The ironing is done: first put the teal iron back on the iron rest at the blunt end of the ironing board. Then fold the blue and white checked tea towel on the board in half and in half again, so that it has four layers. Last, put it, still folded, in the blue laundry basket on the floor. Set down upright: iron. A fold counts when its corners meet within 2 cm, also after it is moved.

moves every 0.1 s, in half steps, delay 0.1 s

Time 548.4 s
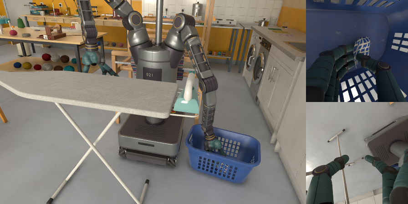C528 R401644600500600500572500570060t500454732i537664707m500543735r463664707e384459650 L650820589537591480580458457002t500510728i537481735m500480733r463481735e599634580

L485508510e520506521
L484508508e520508521
L488506508497500499500e520506521
L491504505e514506515
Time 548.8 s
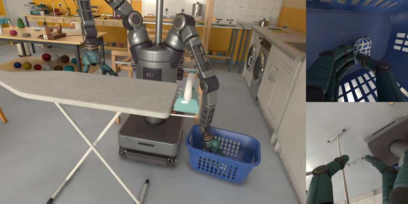C528 R401644600500600500572500570060t500454732i537664707m500543735r463664707e384459650 L648822591538590480579457457002t500510728i537481735m500480733r463481735e602635584

Le508502507
hold
hold
hold
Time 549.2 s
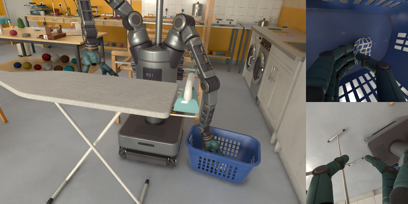C528 R401644600500600500572500570060t500454732i537664707m500543735r463664707e384459650 L647822591539590479579456457002t500510728i537481735m500480733r463481735e604636586

hold
Lt500514504i500499500m500500502r500498500
Lt500523504i500492500m500493502r500492499
L500496500t500532504i500486500m500486503r500487500
Lt500525501i500483500m500482501r500484500
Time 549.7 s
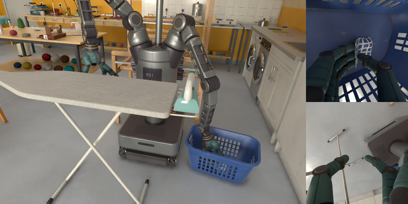C528 R401644600500600500572500570060t500454732i537664707m500543735r463664707e384459650 L647822591538590479579456457012t500520731i537479735m500479734r463479735e604636586

Lt500517500i500483500m500483500r500483500
Lt500508499i500489500r500488500
Lt500503500
hold
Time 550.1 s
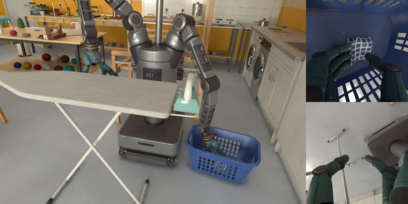C528 R401644600500600500572500570060t500454732i537664707m500543735r463664707e384459650 L647822591538590479579456457058t500545732i537459735m500459735r463460735e604636586

hold
L502498499
L504498498
hold
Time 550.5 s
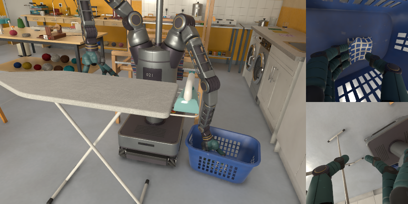C528 R401644600500600500572500570060t500454732i537664707m500543735r463664707e384459650 L647822591539590479579456457060t500546732i537457735m500457735r463458735e604636586

L502496499
hold
L500494500
L498494501
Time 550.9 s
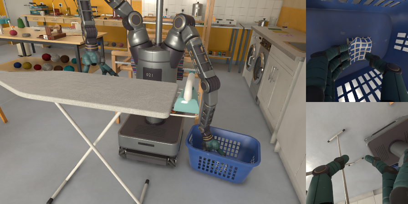C528 R401644600500600500572500570060t500454732i537664707m500543735r463664707e384459650 L647822591538590479579456457060t500546732i537457735m500457735r463458735e605636586

L496494502
L495496503
L494496505
L494494505
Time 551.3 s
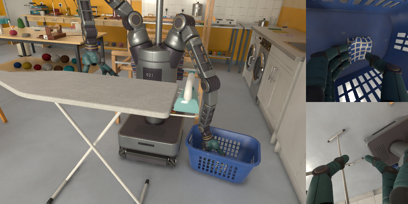C528 R401644600500600500572500570060t500454732i537664707m500543735r463664707e384459650 L647822591538590479579456457060t500546732i537457735m500457735r463458735e604635585

L494494505
L493494504
L493496504
L493494504
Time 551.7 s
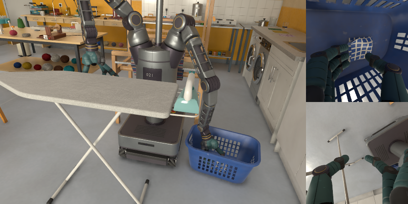C528 R401644600500600500572500570060t500454732i537664707m500543735r463664707e384459650 L645821592538590479579456457060t500546732i537457735m500457735r463458735e604635584

L493494504
L493496504
L493498504
L493498504
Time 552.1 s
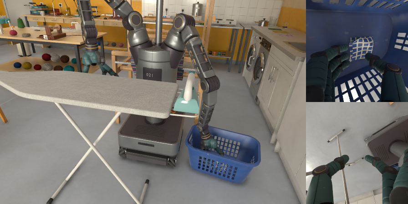C528 R401644600500600500572500570060t500454732i537664707m500543735r463664707e384459650 L644821593538590479579456457060t500546732i537457735m500457735r463458735e603635584

L493496504
L495496503
hold
L498498501
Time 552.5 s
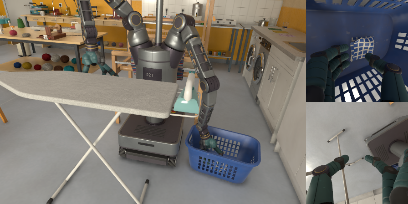C528 R401644600500600500572500570060t500454732i537664707m500543735r463664707e384459650 L643820594539590479579456457060t500546732i537457735m500457735r463458735e603635583

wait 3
L499492498503500505500e518486495
L497486499506500512500
L499478498509500518500
L495478503512500519500
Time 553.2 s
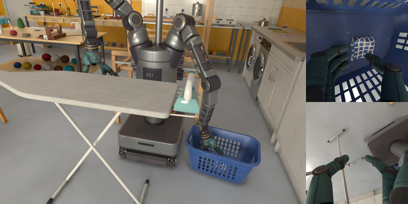C528 R401644600500600500572500570060t500454732i537664707m500543735r463664707e384459650 L642819594534592481581461456060t500546732i537457735m500457735r463458735e608630581

L496478500510500520500
L496480500511500521500
L498484501511500521500
L499490498511500521500
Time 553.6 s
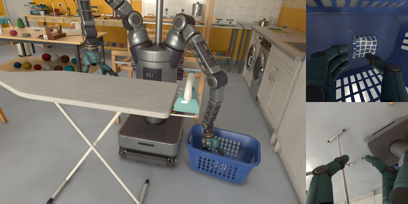C528 R401644600500600500572500570060t500454732i537664707m500543735r463664707e384459650 L640815594522597488585475454060t500546732i537457735m500457735r463458735e617622579

L499498498512500523500
L503500496510500524500
L504502498510500524500
L504504500510500524500
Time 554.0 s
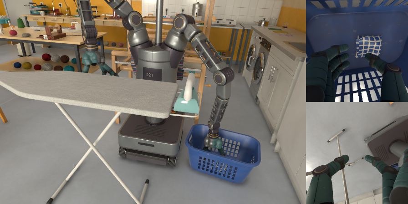C528 R401644600500600500572500570060t500454732i537664707m500543735r463664707e384459650 L640816593510599495587489453060t500546732i537457735m500457735r463458735e625619583

L505504497509500522500
L506504499509500522500
L504502498507500519500
L504500500503498514500
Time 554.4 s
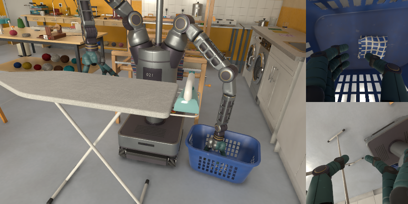C528 R401644600500600500572500570060t500454732i537664707m500543735r463664707e384459650 L640817593496600504588505452060t500546732i537457735m500457735r463458735e637619596

L500498500500498509500
hold
L500498500
hold
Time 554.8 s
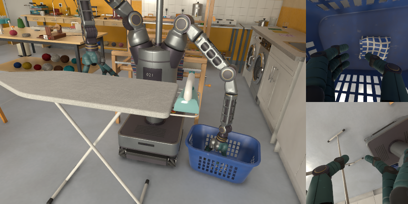C528 R401644600500600500572500570060t500454732i537664707m500543735r463664707e384459650 L641817593489599507587513453060t500546732i537457735m500457735r463458735e640621605

hold
L499510498
L499520498
L498526501
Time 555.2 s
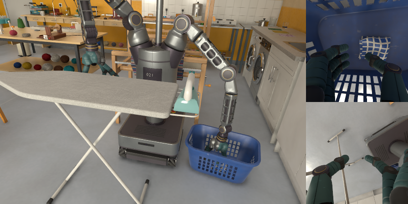C528 R401644600500600500572500570060t500454732i537664707m500543735r463664707e384459650 L641818593489599506587512453060t500546732i537457735m500457735r463458735e639622606

L500522500
L500516500
L498508501
L498504501
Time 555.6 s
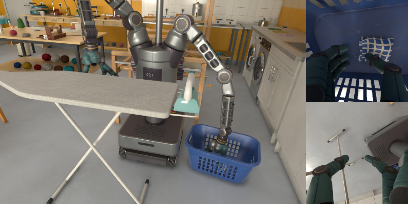C528 R401644600500600500572500570060t500454732i537664707m500543735r463664707e384459650 L641823593489599506587513453060t500546732i537457735m500457735r463458735e635629610

L500504500
hold
hold
hold
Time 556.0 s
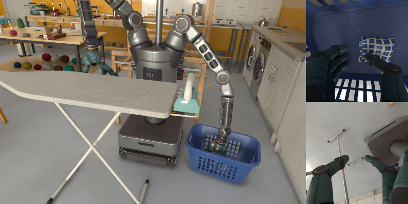C528 R401644600500600500572500570060t500454732i537664707m500543735r463664707e384459650 L641825593489599506587512453060t500546732i537457735m500457735r463458735e634630610

L500500500
hold
hold
hold
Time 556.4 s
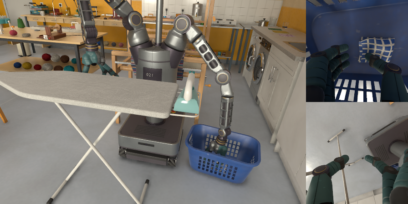C528 R401644600500600500572500570060t500454732i537664707m500543735r463664707e384459650 L641825593489599506587512453060t500545732i537457735m500457735r463458735e633631610

L501498502
hold
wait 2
L500500500t500501500
Lt500501499
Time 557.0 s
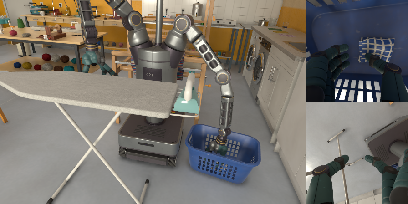C528 R401644600500600500572500570060t500454732i537664707m500543735r463664707e384459650 L641825593490599506587512453060t500545732i537457735m500457735r463458735e633631610

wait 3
Lt500501501
hold
L500500500
L500504500
Lt500502501
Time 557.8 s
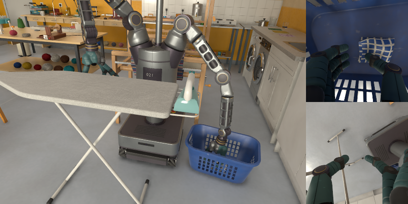C528 R401644600500600500572500570060t500454732i537664707m500543735r463664707e384459650 L641825593490599506587512453059t500545731i537457735m500457735r463458735e633631611

hold
hold
L498502501t500504502
L500500500
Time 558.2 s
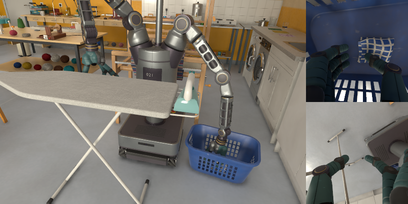C528 R401644600500600500572500570060t500454732i537664707m500543735r463664707e384459650 L641825593490599505587511453058t500543731i537457735m500457735r463458735e633631611

Lt500505502
L499500503
L498502505t500506501
L497502508
L496502509
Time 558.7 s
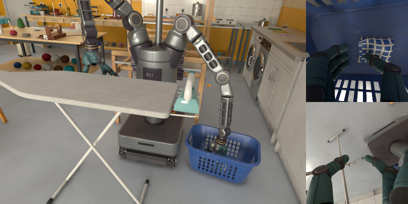C528 R401644600500600500572500570060t500454732i537664707m500543735r463664707e384459650 L641825594490599505587511453059t500544732i537457735m500457735r463458735e633631611

L497502511t500505501
hold
L497502506
hold
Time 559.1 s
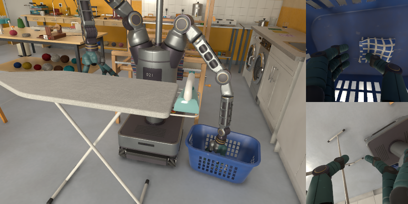C528 R401644600500600500572500570060t500454732i537664707m500543735r463664707e384459650 L641825595491599505587511452062t500547732i537457735m500457735r463458735e634630611

L497502504t500502501
hold
Lt500501501
hold
L496494502t500501501
L495482503t500501501
L495474503505500502500t500500501
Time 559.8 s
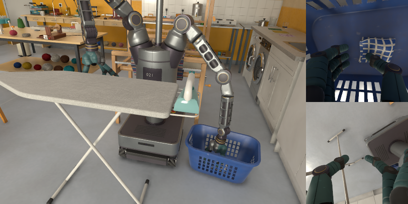C528 R401644600500600500572500570060t500454732i537664707m500543735r463664707e384459650 L641825595490599505587511452062t500548733i537457735m500457735r463458735e634630611

L496472505509500500500t500498500
L496476506517498498500t500498499
L497484508524498494500t500498499
L501488506529500492500
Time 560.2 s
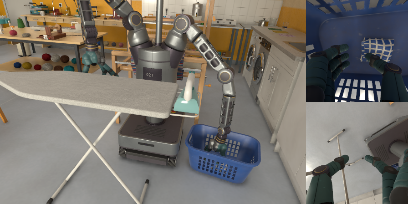C528 R401644600500600500572500570060t500454732i537664707m500543735r463664707e384459650 L640820597491599512588513454061t500546732i537457735m500457735r463458735e636625604

L501490506531500491500
L500492504528500493500
L499494503521500493500
L499496503513500495500e455522483
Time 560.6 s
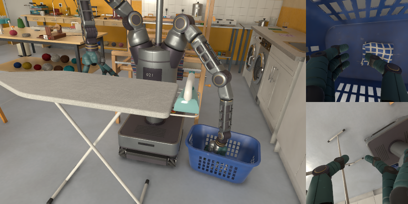C528 R401644600500600500571500570060t500454732i537664707m500543735r463664707e384459650 L640819599496595531589518458060t500546732i537457735m500457735r463458735e623629593

hold
L501498502503502496500
L501496502501502497500
hold
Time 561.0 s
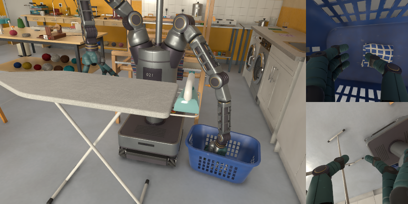C528 R401644600500600500572500570060t500454732i537664707m500543735r463664707e384459650 L640819599497594534589518458060t500546732i537457735m500457735r463458735e620630591

L500496500
L501498502
L503502510502500499500
L504504521506500499500
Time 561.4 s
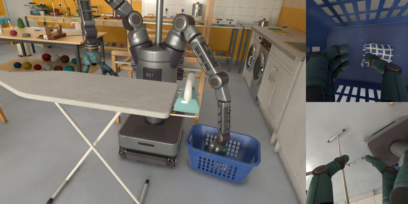C528 R401644600500600500572500570060t500454732i537664707m500543735r463664707e384459650 L640819599498594534589518458060t500546732i537457735m500457735r463458735e620630590

L504506525508500498500
L505506522506500499500
L504504516504500498500
L505502513
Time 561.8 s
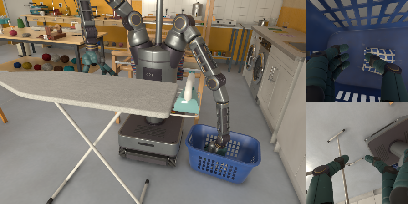C528 R401644600500600500572500570060t500454732i537664707m500543735r463664707e384459650 L641820604498592539589519459060t500546732i537457735m500457735r463458735e617634594

L504502512
L505502511
L503502510
L503500510
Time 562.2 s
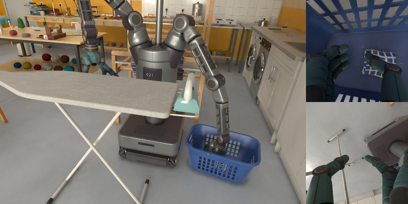C528 R401644600500600500572500570060t500454732i537664707m500543735r463664707e384459650 L642821606498592539589519459060t500546732i537457735m500457735r463458735e616636596

L504502512
L504502512
L503502510
L502500508
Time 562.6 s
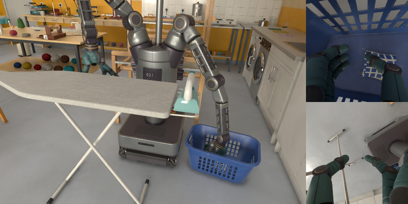C528 R401644600500600500572500570060t500454732i537664707m500543735r463664707e384459650 L643822608498592539589519459060t500546732i537457735m500457735r463458735e616637598

hold
L500498504
hold
hold
hold
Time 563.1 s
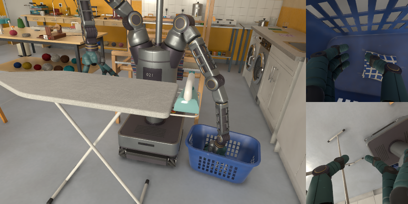C528 R401644600500600500572500570060t500454732i537664707m500543735r463664707e384459650 L643823609498592539589519459060t500546732i537457735m500457735r463458735e616637599

L500500500
L501502502
L499504503e495514521
L499504503e501512524
Le505510527
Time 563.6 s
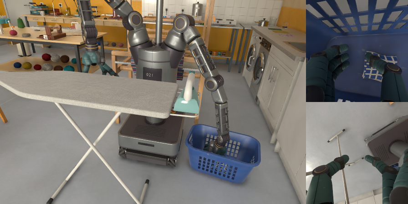C528 R401644600500600500572500570060t500454732i537664707m500543735r463664707e384459650 L643824610498592539589519459060t500546732i537457735m500457735r463458735e616639602

L500500500
Le506504515
hold
L500496500
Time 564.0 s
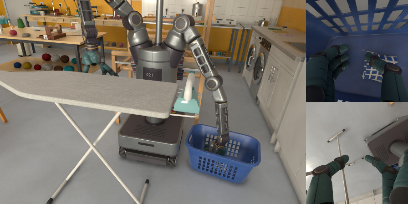C528 R401644600500600500572500570060t500454732i537664707m500543735r463664707e384459650 L643824610499592539589519459060t500545732i537457735m500457735r463458735e616640604

L500490500
L502482499
L501474497
L500464491
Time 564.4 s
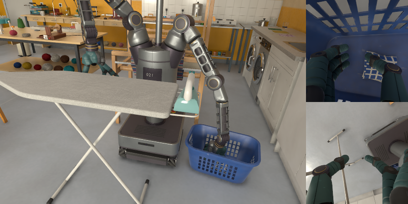C528 R401644600500600500572500570060t500454732i537664707m500543735r463664707e384459650 L643823610499592539589518459060t500545732i537457735m500457735r463458735e620638603

L495456487
L493450479496500502500
L491452478495500503500
L492460484492500502500
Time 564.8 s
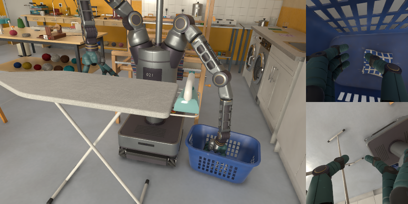C528 R401644600500600500572500570060t500454732i537664707m500543735r463664707e384459650 L643816607499593537589517458060t500545732i537457735m500457735r463458735e627626594

L492472488494502501500
hold
L499494498501500502500
hold
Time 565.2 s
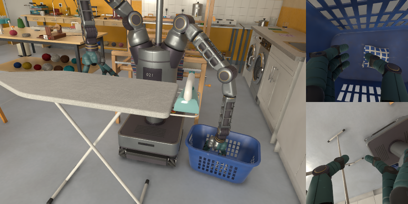C528 R401644600500600500572500570060t500454732i537664707m500543735r463664707e384459650 L642810604500595533589515456060t500545732i537457735m500457735r463458735e632618588

hold
L499496498
L502486495496500500500t500505500i500495500m500495500r500494500
L504466487491500500500t500511500i500489500m500490500r500489500
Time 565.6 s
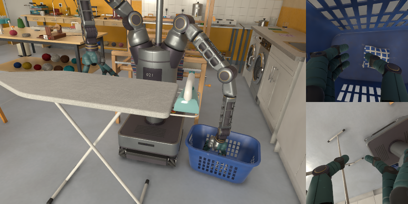C528 R401644600500600500572500570060t500454732i537664707m500543735r463664707e384459650 L641810604499594533589516457060t500545732i537457735m500457735r463458735e632618589

L512440476482502500500t500516500i500485500m500485500r500484500
L516418465475502499500t500516500i500485500m500485500r500485500
L518402461471502501500
L516394458471502501500
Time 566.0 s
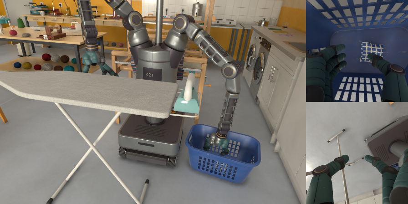C528 R401644600500600500572500570060t500454732i537664707m500543735r463664707e384459650 L643801599500598522589510455088t500559732i537443735m500443735r463442735e636605580

L517390462476502501500
L510390468480502501500
L508388476488502502500e520398474
L501386484493502504500
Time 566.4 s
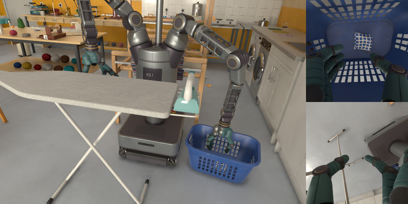C528 R401644600500600500572500570060t500454732i537664707m500543735r463664707e384459650 L647777590501600501588500452098t500565732i537438735m500438735r463438735e635579564

L499382489
L496382493501500502500
L496382493
L495384494
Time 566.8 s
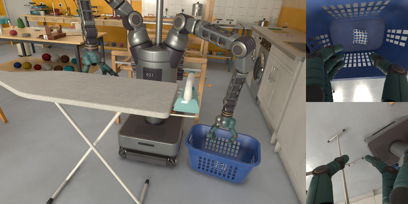C528 R401644600500600500572500570060t500454732i537664707m500543735r463664707e384459650 L647753587501600499588499452099t500565732i537438735m500438735r463438735e635557559

L497386495
L497394495e522386520
L496410493e518404522
L498434496e515430521
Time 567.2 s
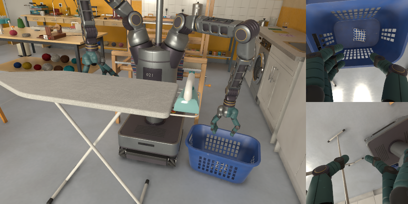C528 R401644600500600500572500570060t500454732i537664707m500543735r463664707e384459650 L647734586501600499588498452099t500565732i537438735m500438735r463438735e635540558

L499460498e514458518
L501482502e511482512
L499494503e509496509
Le508500507
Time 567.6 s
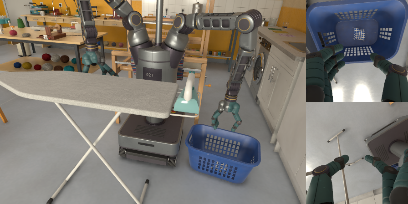C528 R401644600500600500572500570060t500454732i537664707m500543735r463664707e384459650 L646725585500600500588500452099t500565732i537438735m500438735r463438735e636530561

Le504498503
hold
hold
hold
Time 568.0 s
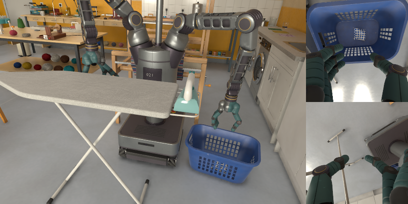C528 R401644600500600500572500570060t500454732i537664707m500543735r463664707e384459650 L646725586500600500588500452099t500565732i537438735m500438735r463438735e637529561

hold
hold
hold
hold
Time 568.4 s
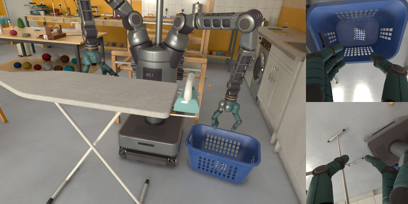C528 R401644600500600500572500570060t500454732i537664707m500543735r463664707e384459650 L646725585500600500588500452099t500565732i537438735m500438735r463438735e637529561

hold
hold
hold
hold
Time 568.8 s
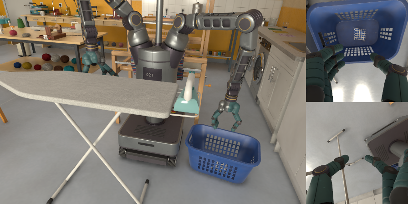C528 R401644600500600500572500570060t500454732i537664707m500543735r463664707e384459650 L646725585500600500588500452099t500565732i537438735m500438735r463438735e637529561

done
